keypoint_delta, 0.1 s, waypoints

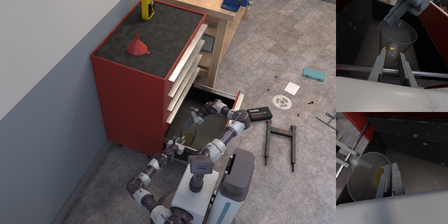R 193 1722 1276, -73 66 -20, -21 6 98, 5. L 169 1725 1155, 44 40 81, 88 0 -48, 30. Camera 2093, 3 78 63, 100 -4 0

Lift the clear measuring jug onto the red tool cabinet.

R501495497497500512500498502 L499500500475499515528500486
